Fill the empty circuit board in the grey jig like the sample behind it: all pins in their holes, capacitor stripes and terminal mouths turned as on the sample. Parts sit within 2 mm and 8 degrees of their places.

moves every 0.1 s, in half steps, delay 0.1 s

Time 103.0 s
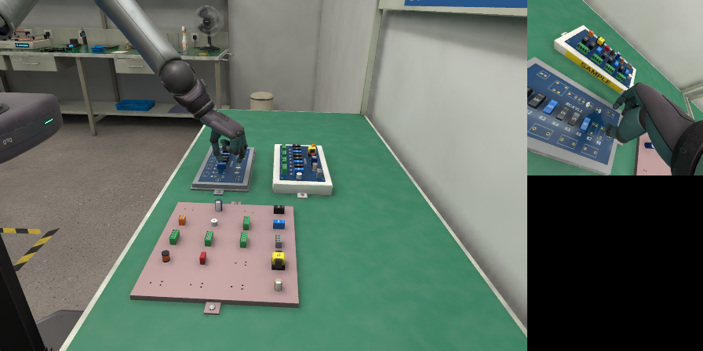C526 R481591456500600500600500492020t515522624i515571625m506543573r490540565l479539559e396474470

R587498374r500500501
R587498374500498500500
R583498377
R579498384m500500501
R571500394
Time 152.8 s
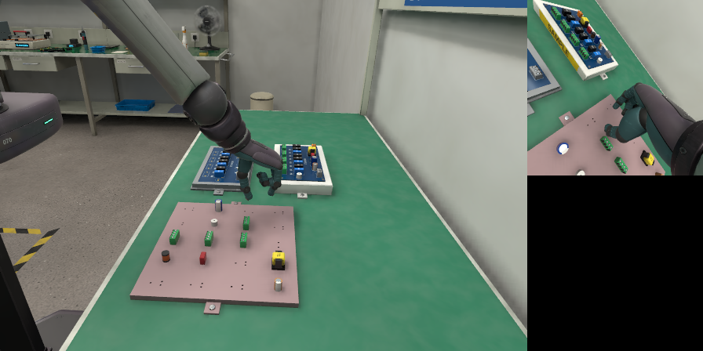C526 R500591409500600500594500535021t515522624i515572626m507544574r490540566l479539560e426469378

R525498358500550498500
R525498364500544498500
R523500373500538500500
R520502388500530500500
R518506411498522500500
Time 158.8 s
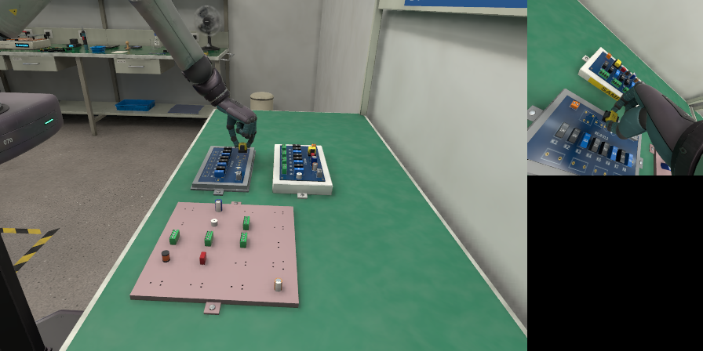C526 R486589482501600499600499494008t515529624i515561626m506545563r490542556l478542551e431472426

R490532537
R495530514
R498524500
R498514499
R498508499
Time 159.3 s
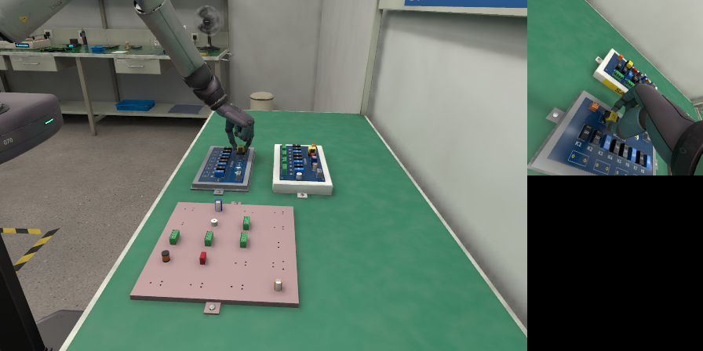C526 R484595489501600499600499494008t515529624i515561626m506545563r490542556l478542551e433478433

hold
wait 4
R499496496
hold
hold
Rt502512497
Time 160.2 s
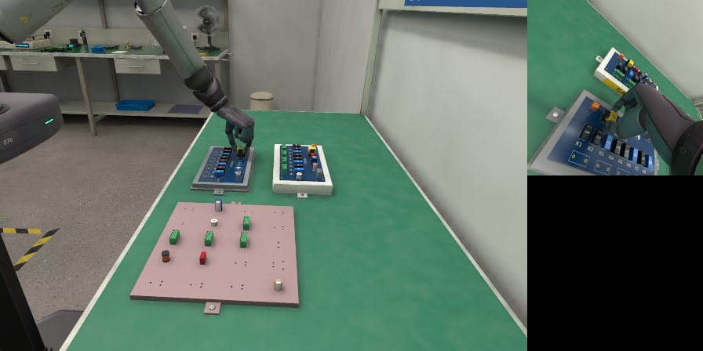C526 R485596489501600500600499494008t515529624i515561626m506545563r490542556l478542551e433479433

hold
hold
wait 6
R498500499
R498502499
R500504498500498500500
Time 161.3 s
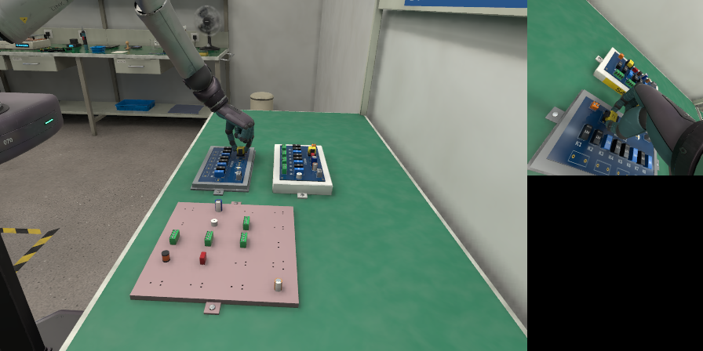C526 R484596489501600500600499494008t516529625i515561626m506545563r490542556l478542551e433479433

R500506498
R499506496
R497506497
R498504499
hold
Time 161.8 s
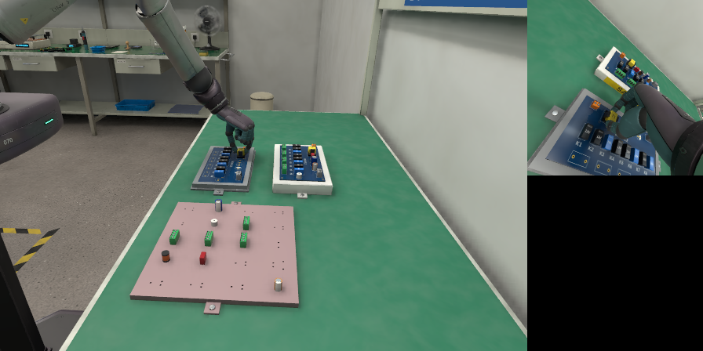C526 R485597489501600499600499495008t516529625i515561626m506545563r490542556l478542551e433480433

hold
hold
R498504499t501515495i502487495
R498510499t502523492i504479492m500500501
R498512499t502526490i504476490
R497514497i504475490
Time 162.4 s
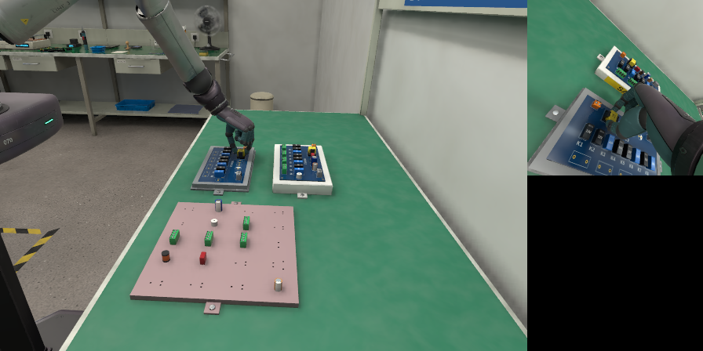C526 R485598489501600499600499494008t516530624i516562626m506545563r490542556l478542551e433480433

Rm500500499r500501500
R498512499500500500500t502524491
hold
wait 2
R497504497t502513496i502487496
R497498497t500499500i500499500
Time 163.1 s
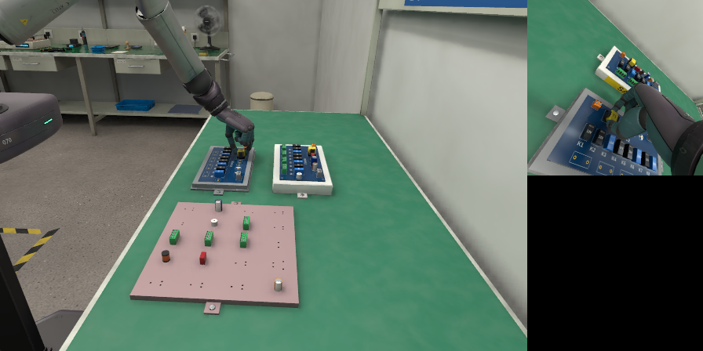C526 R485598489501600500600498494007t515531624i516561626m506545563r490543556l478542551e434481434

Rt500498500i500502500
R497496497t500496500i500504500
R497484497t500494500i500508500m500500502r500499502l500499501
R497470495t500494500m500497504r500500504l500498504
R495458479500502500500t500498500m500499506r500499504l500499503
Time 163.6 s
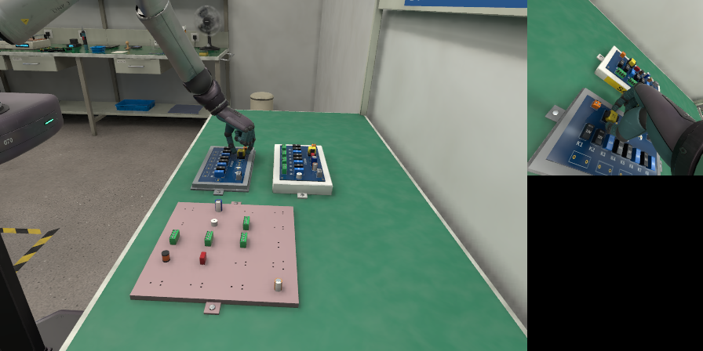C526 R485597489501600500600499494017t515525624i515568626m506545564r490543557l478541552e433480433

R494456456500508500500i500500499m500500506l501499505
R490466424500516500500m500500506r500497504l501499504
R487478396500526500500m500500505r500498504l501499504
R484490372500536500500r500499504l500500502
R481496363500542500500m500500502l500500501
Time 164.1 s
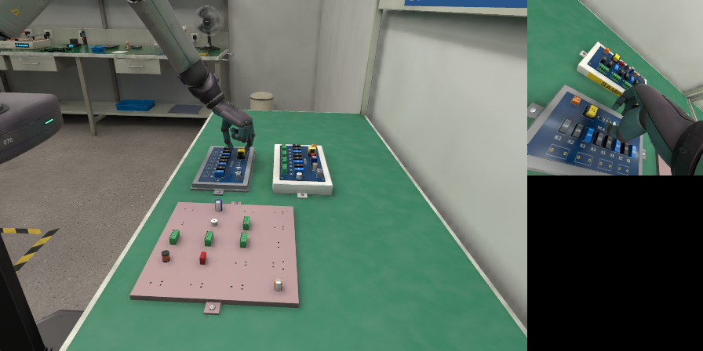C526 R483591477501600500599499485017t515524624i516570625m506543573r490540564l479539559e431473427

R481498363500546500500m500500501r500500502
R482498366500548502500
R483498368500550502500
R485498368500550500500
R482500366500548500500
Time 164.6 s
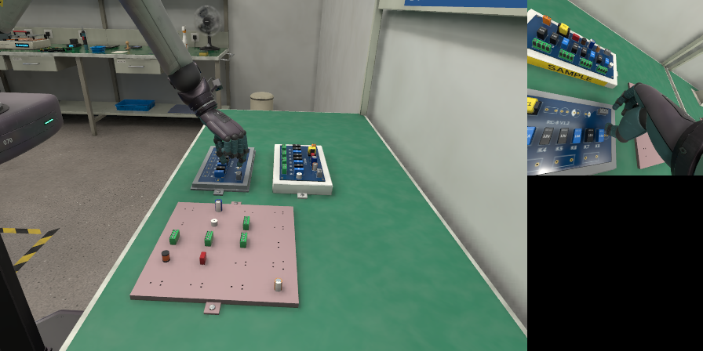C526 R480591450500600500589500455017t515524624i516570625m506543574r490540566l479539559e428466418

R482500366500546500500
R483498370500542500500
R484500381500536502500
R486502400500528500500
R489508422500520500500
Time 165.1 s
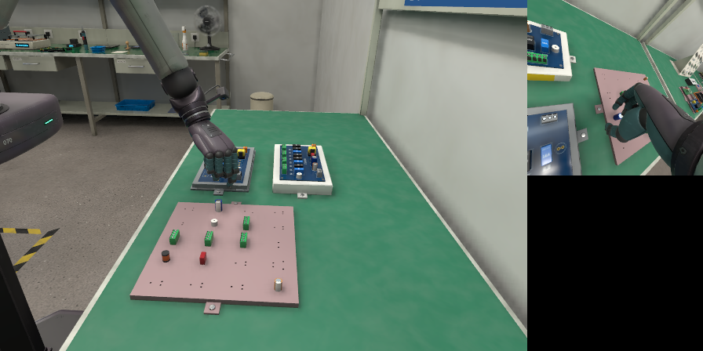C526 R477591425500600500572500431017t515524624i516570625m506543574r490540566l479539559e426463410

R492514449500512500500
R495516470
R497514486498504500500
R499510494
hold
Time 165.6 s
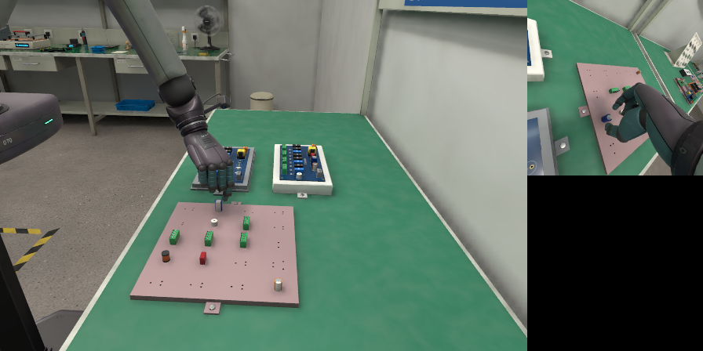C526 R476594417500600500567500426017t515524624i516570625m506543574r490540566l479539559e427463406

R498502499500500500500
hold
hold
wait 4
R498516499t500504500i499497500
R498530499
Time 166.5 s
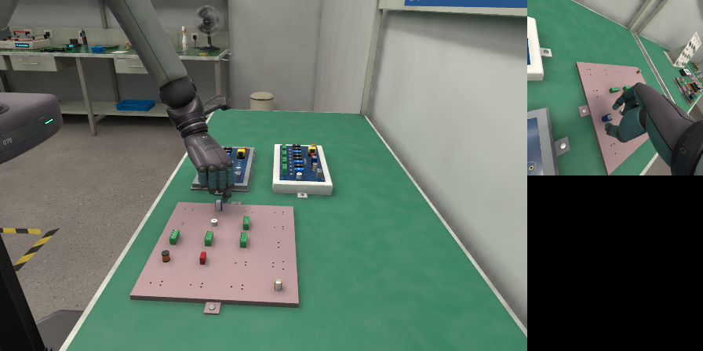C526 R476594417500600500567500425017t515524624i516570625m506543574r490540566l479539559e427464407

R498532499i500497500
R498522499t500503500i500496500
Rt500503500
Ri500496500
Rt500503500i500496500
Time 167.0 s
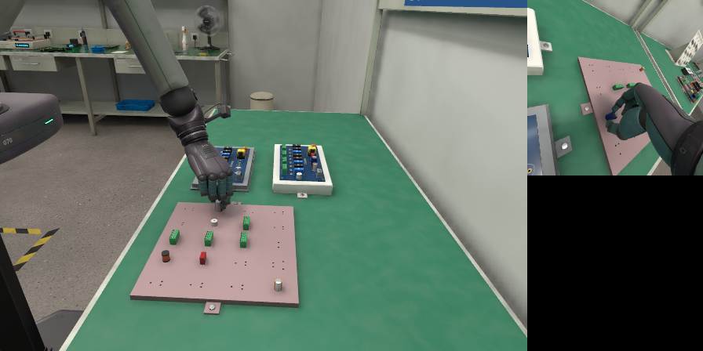C526 R476599417500600500567500425009t515530624i515565625m506543574r490540566l479539559e430467408

hold
Rt500503500i501496500
Rt500503500i501496500
Ri500499500
Ri500497499
Rt500506498i500493497m500500498r500501498l500500499
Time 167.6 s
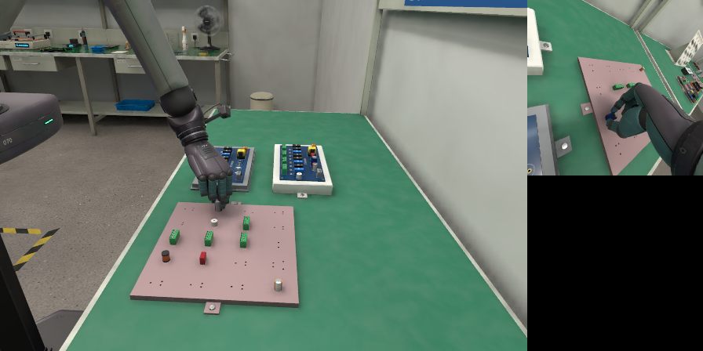C526 R476599417500600500567500425004t515533624i516561626m506543574r490540566l479539559e430468408

Rt501510497i502489496m500500497r500500497l501500497
Rm500500497r500500497
Rt501510497m500500497r500500497l501501497
R498496499m500500497r500500497
R498486499m500500497r500500497l500500498
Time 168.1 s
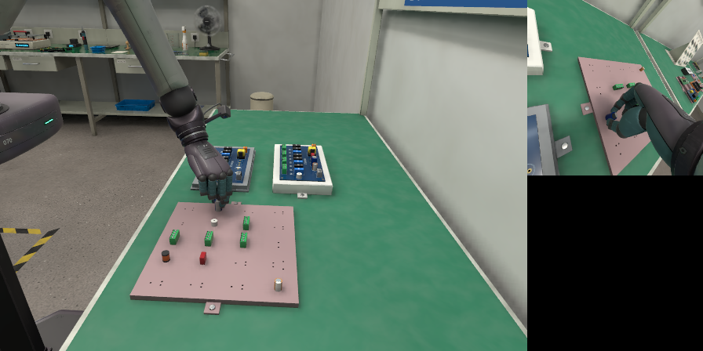C526 R476599417500600500567500425003t515533624i516559625m506543571r490540563l479539556e430468408

R498472500500498500500m500500497r500500497l500500498
R500454510500480500500
R501446522500458500500m500500497r500501497l500501498
R503448536502438500500
R503462549502424500500m500500497l500501498
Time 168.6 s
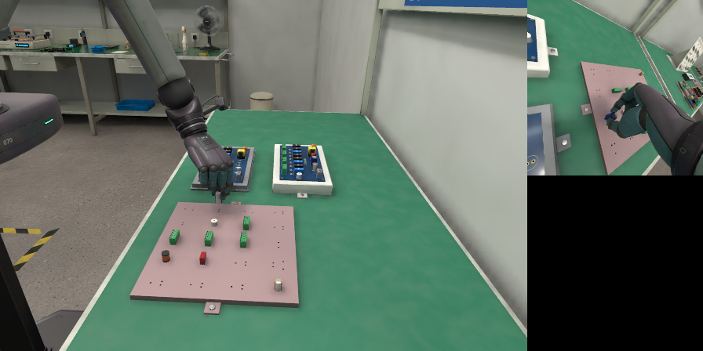C526 R476593418500600500573500431003t515533624i516559625m506544566r491540558l479540553e427463407

R504476552500416500500m500501498r499501499
R505488554500414500500
R504492552500412500500e495496462
R503496549500412500500i501491497m500501499r500501499l500501500
R503498547502412500500
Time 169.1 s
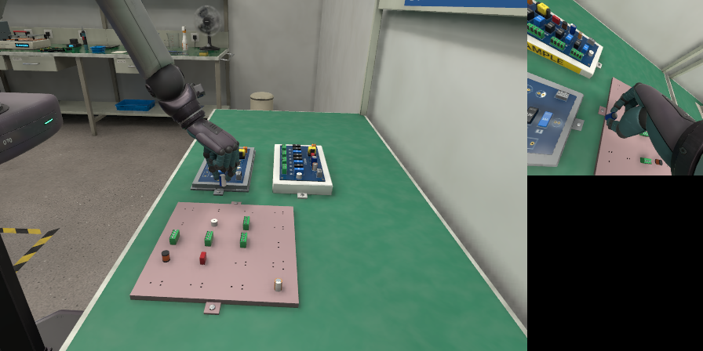C526 R478588430500600500599500486003t515533624i516559625m507545563r490542557l478541551e422458402

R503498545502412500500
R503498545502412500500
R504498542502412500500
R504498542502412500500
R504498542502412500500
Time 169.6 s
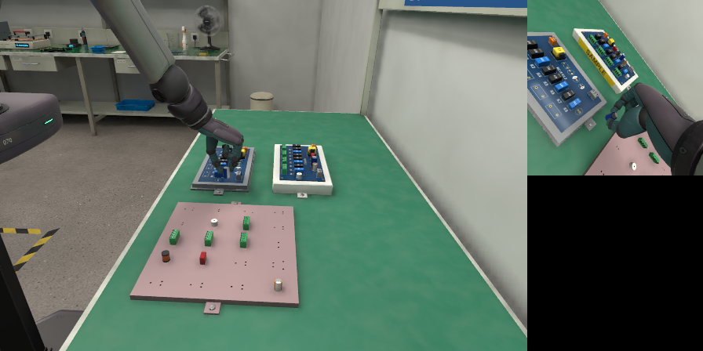C526 R479588438500600500592500539004t515533624i516559625m507545562r490542556l478542551e423461392

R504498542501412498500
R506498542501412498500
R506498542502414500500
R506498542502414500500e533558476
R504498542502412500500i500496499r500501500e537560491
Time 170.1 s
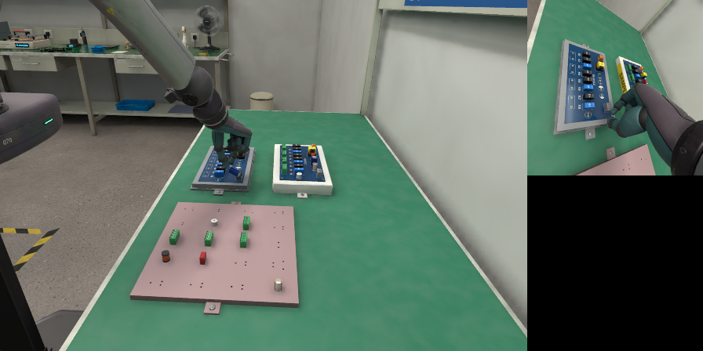C526 R480588448500600500548500588000t516540622i517553623m507545562r490542556l478542551e429473379

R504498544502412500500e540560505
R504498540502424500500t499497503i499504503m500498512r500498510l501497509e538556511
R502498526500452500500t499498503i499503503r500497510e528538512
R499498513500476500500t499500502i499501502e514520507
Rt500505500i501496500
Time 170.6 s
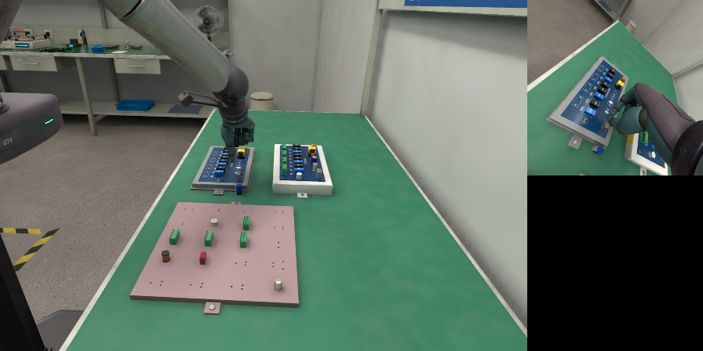C526 R481588455500600501502499600000t515538624i516556625m507543572r490540564l479539558e434481380

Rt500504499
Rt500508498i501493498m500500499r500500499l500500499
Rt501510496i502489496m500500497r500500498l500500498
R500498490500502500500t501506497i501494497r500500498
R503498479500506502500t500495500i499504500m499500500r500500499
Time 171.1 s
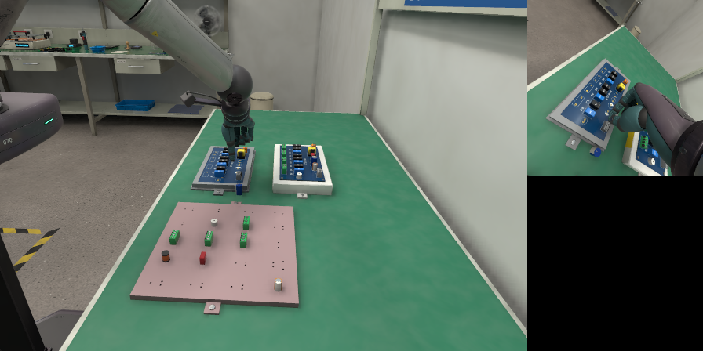C526 R481588456500600501498499600000t515542624i517552625m507543572r490540564l479539558e435482380

R507498469500520508500t500485500i498514500m500500502r500500501l500500501
R510498467502536516500t500484501i498516501m500500503r500500502
R511500469503550520500i499512500
R509500471504556524500
R508500473506560525500t500498500
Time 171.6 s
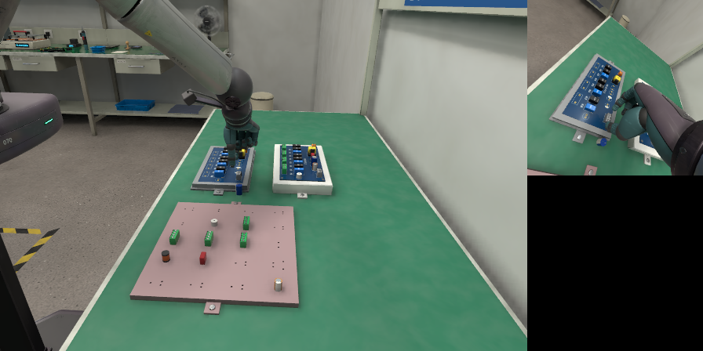C526 R483588451492600502517499598014t515526625i515568625m506543575r490540566l478539559e434481378

R508500473508560525500
R508500473512560524500
R506500474513560521500
R505500476515560521500
R505502476515562519500
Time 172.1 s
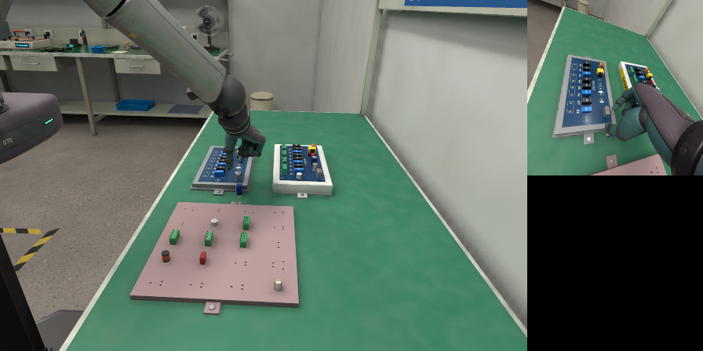C526 R484588446479597515556499583016t515525625i515569625m506543575r490540566l478539559e431479374

R505502476517562519500
R504504474519562518500
R502506475520560516500
R500510475522560513500
R499512478523560511500
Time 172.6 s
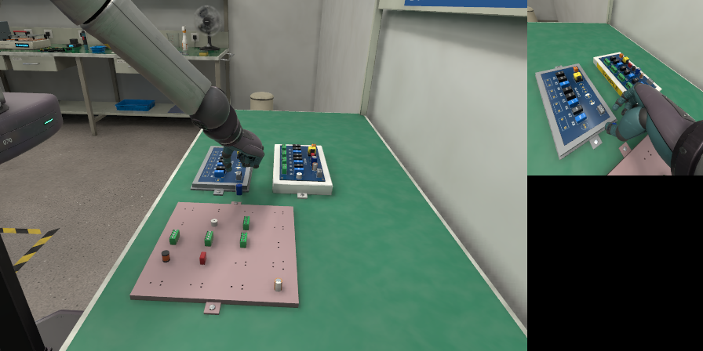C526 R485589442478591536585500553016t515525625i515569625m506543575r490540566l478539559e428481366

R499514480525560510500
R497518480525560508500
R498522482526560506500
R497524486523556503500
R496522491521550501500
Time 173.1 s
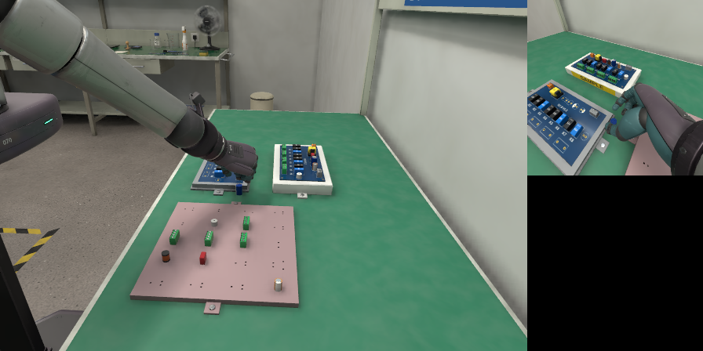C526 R485593439492582557599500514016t515525625i515569625m506543575r490540566l478539559e423495349

R497518495515536501500
R498512499e478574468
Re488542484
R498504500
hold
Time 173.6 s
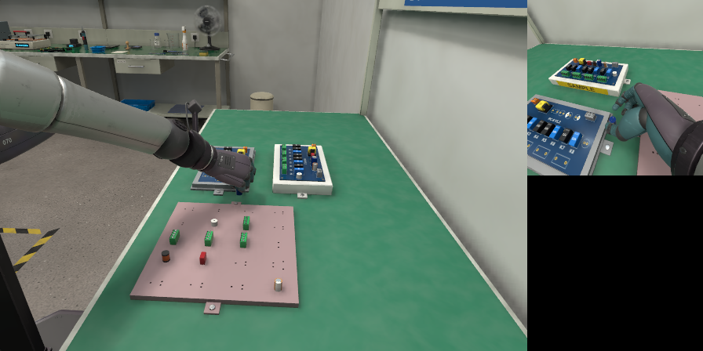C526 R486596439503577564600500495016t515525625i515569625m506543575r490540566l478539559e417515338

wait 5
R499500502
hold
hold
hold
hold
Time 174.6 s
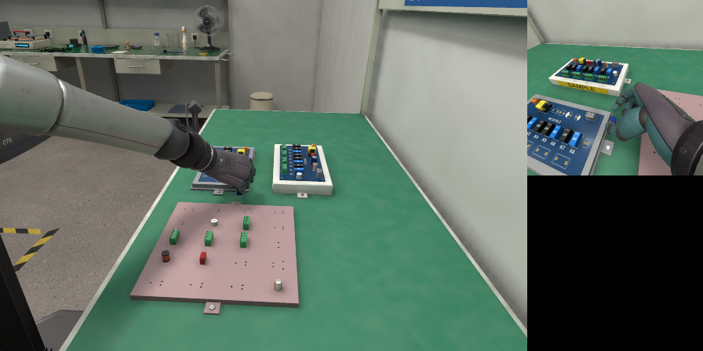C526 R486596439503577564600500495016t515525625i515569625m506543575r490540566l478539559e417516338

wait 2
R498502500
R498508500
R498516500
R498524500
R500524498
R500522498
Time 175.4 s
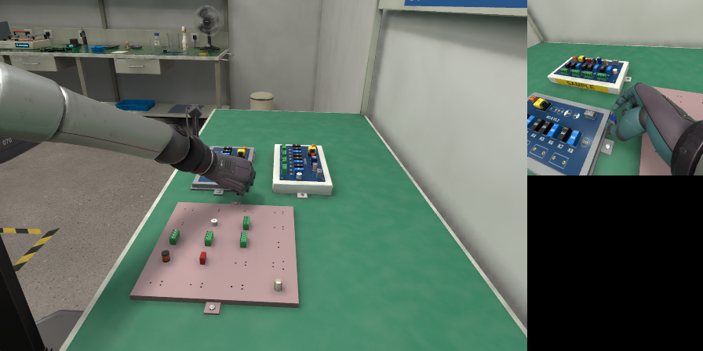C526 R486599439503577564600500495016t515525625i515569625m506543575r490540566l478539559e417520338

R498516500
R498512500
hold
hold
hold
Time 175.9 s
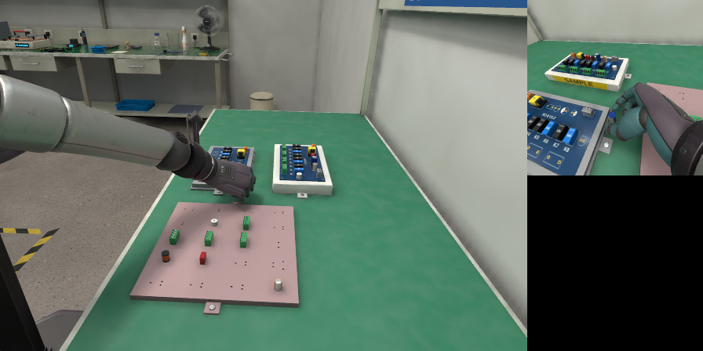C526 R486602439503577564600500495016t515525625i515569625m506543575r490540566l478539559e417522338

hold
Rt500506500i500496500
hold
Rt500506500i500495500
Rt500505500i500495500
Rt500505500i500495500
Rt500505500i501495500
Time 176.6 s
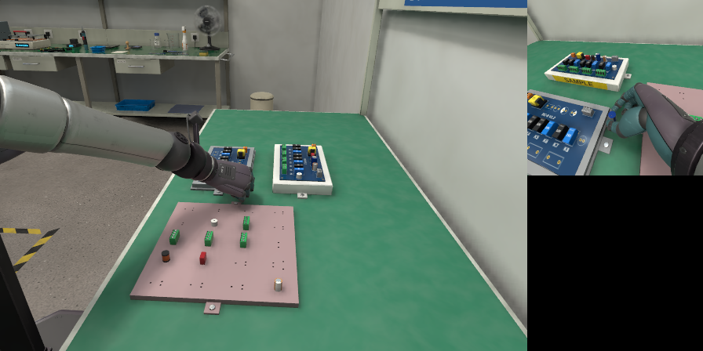C526 R486602439503577564600500495006t515532625i515563625m506543575r490540566l478539559e417522338

Rt500501499i500498499
Rt500505498i501494498m500500499r500500499
Rt501510497i501491497m500500497r500500497l501500497
Rt501512496i502490497
Rm500500497r500500497
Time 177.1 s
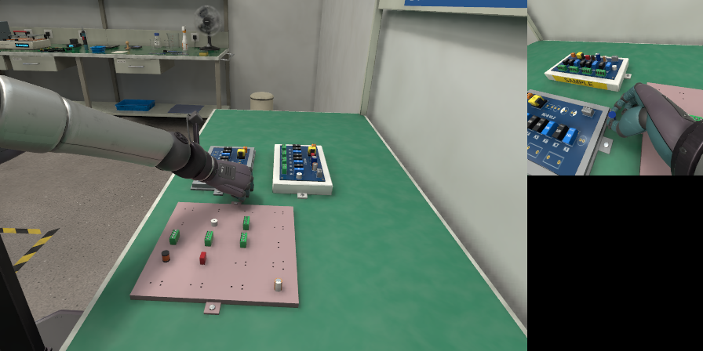C526 R486602439503577564600500495003t515534624i516561625m506544573r490540565l479539559e417522338

Ri502489497m500500497r500500497l501501497
Rm500500497
Rt501510497m500500497r500500497
Ri501489496m500500497r500500497l500500498
hold
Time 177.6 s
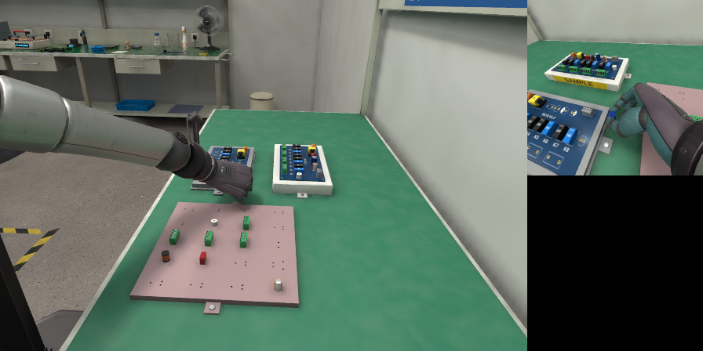C526 R486602439503577564600500495002t515535624i516561626m506544568r490540560l479540554e417522338

Rm500500497r500501498l500500498
hold
Rm500500497l500501499
Rm500501498r499501499
hold
R498492500
R498480500m500500499r500501499l500501499
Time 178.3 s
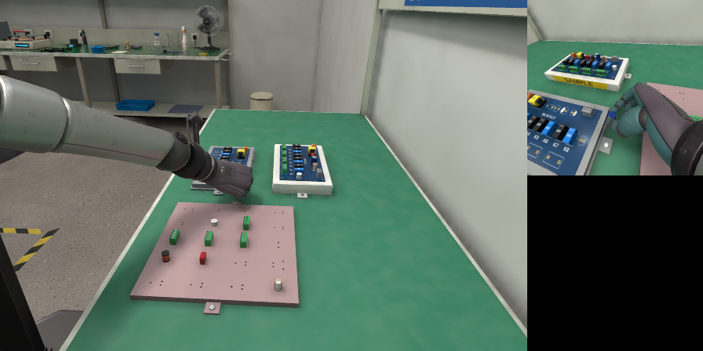C526 R486602439503577564600500495003t515535624i516560625m507545563r490541557l479541552e417522338

R498460499498500499500
R498442492490500500500
R496438484476500502500
R496446476457500502500
R495462472445500503500
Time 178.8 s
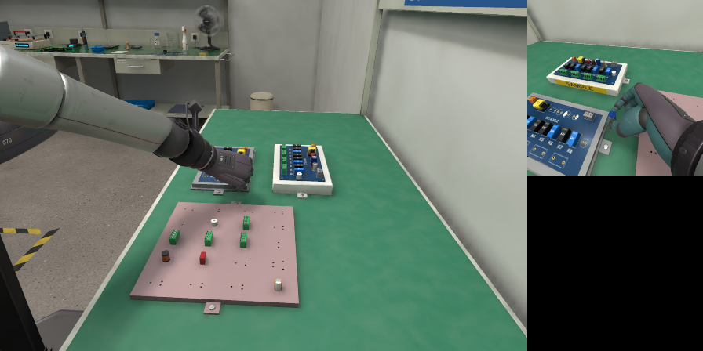C526 R486595438503580560600500495003t515535624i516560625m507545563r490542556l478542551e418511340

R498474467437500503500
R498484467433500504500e530348643
R498488467433500502500
R499492469433502502500
R499492471433502504500
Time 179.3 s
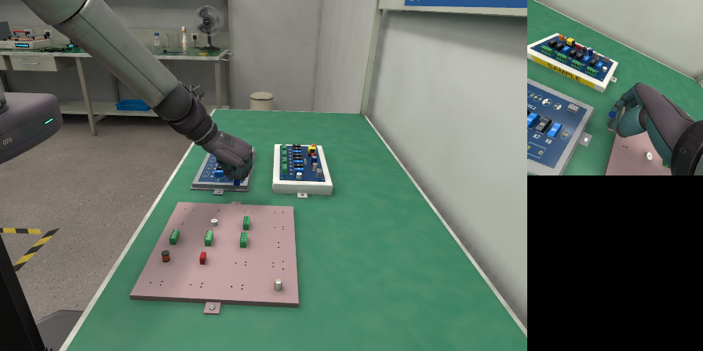C526 R485591430501598520600500495003t515535624i516560625m507545562r490542556l478542551e426475368

R499494471431502504500
R497496472431500504500e523476612
R495500472431500504500
R495504472431500504500
R495512472433500504500
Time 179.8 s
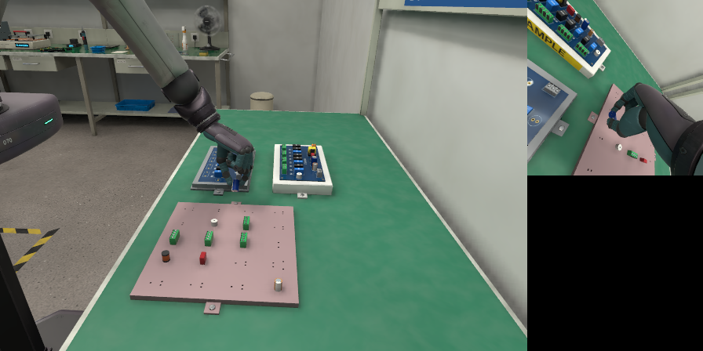C526 R485590423499598478600499494003t515535624i516560625m507545562r490542556l478542551e429469387

R497518472433500504500
R496528474433500504500
R497542480431500504500
R497550486441500504500
R498552492457500502500
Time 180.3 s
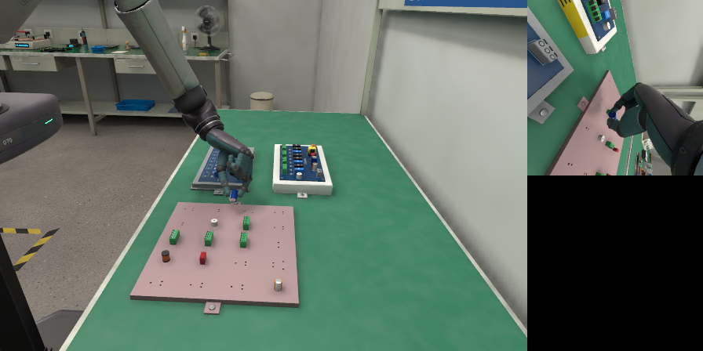C526 R485594416496578437600500494003t515535624i516560625m507545562r490542556l478542551e437477405

R497544497
R497532497
R498520499
R500512498t502510497r500501500
hold
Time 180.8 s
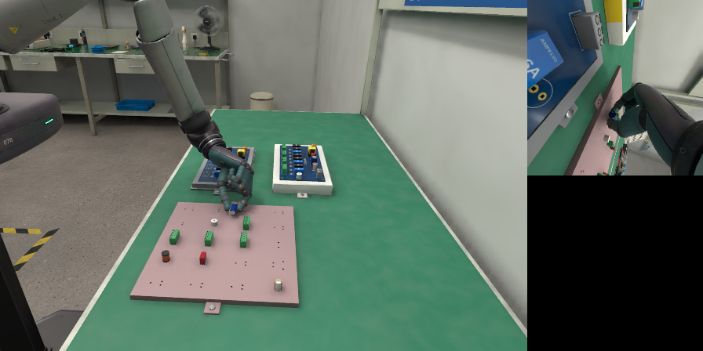C526 R485601415496565424600500494003t515535624i516560625m507545562r490542556l478542551e442488415

hold
R498500499
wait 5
Rt501505499i501495499
R498500499t500499500i500499500
Rt500498500i500502500
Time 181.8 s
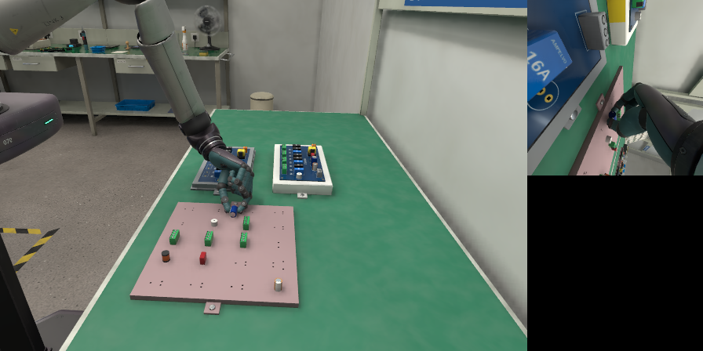C526 R485602415496565424600500494003t515534624i516561625m507545562r490543556l478542551e442489415

Rt500496500i500504500
Rt501493500i500508500m500500502r500499502l500499501
Rt501492500i500509500m500499507r500498504l501498505
Rt501492500i500509500m500499505r500499503l500499504
Rt501494500m500500506r500499506l501498504
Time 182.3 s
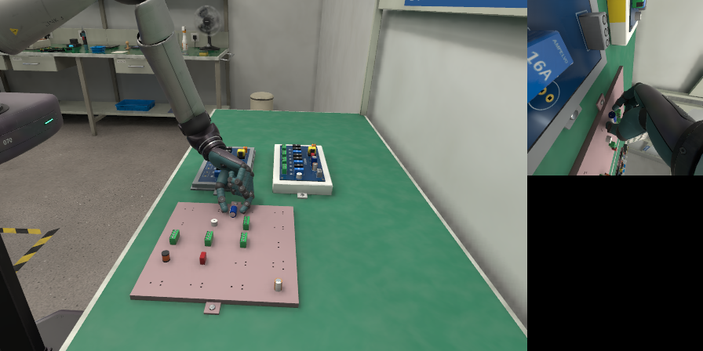C526 R485602415496565424600500494015t515526624i515569625m507544567r490541559l479540554e442489415

Ri500504500m500500506l500499504
Rt501502500i500501500r500499505l501499504
Rt501508499i500494499m500500502r500500502l500500502
Rt501513498i501489498m500500497r500501498l501501498
R500492498t501512498i501489499r500500497
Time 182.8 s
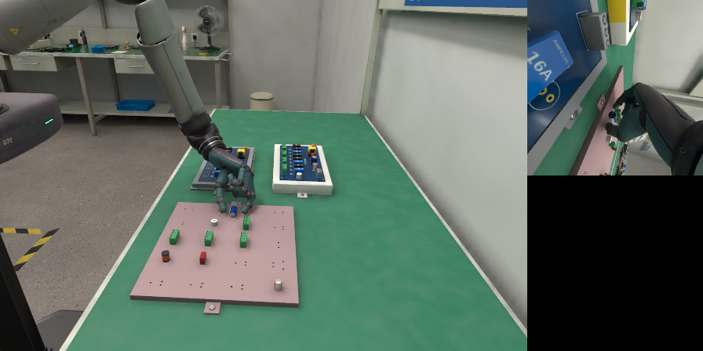C526 R485602415496565424600500494011t515529623i516567624m507544572r490541564l479539558e442489415

R500480498i501494499m500500497r500500497
R497466497506500501500t500503500i500498500m500500497r500500497l500500498e490470476
R497458495520500499500t500495502i499505502m500500497l500500498
R498458492536500497500l500501499
R498464490550500496500t500492501i499504501m500500501r500500501l500500501
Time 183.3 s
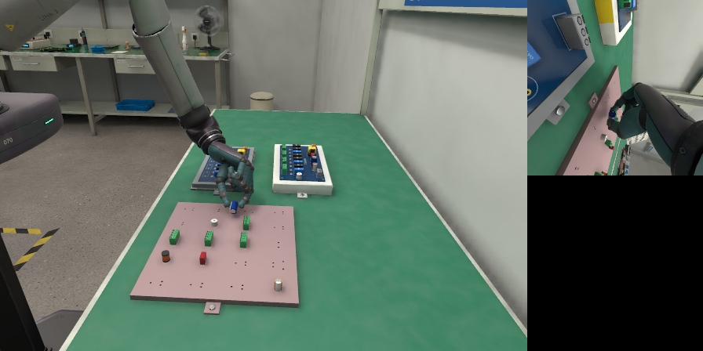C526 R485598415496569428600500494007t515532624i516566625m507544568r490541560l479540555e441485412

R497472488561500496500t500494501i500502500m499500506r500499505l500499504
R497478488565500497500l500499504
R497480486567500496500t500498500m500500505r500500504l500500504
R497482486567500496500
R496484484567500496500e449476383
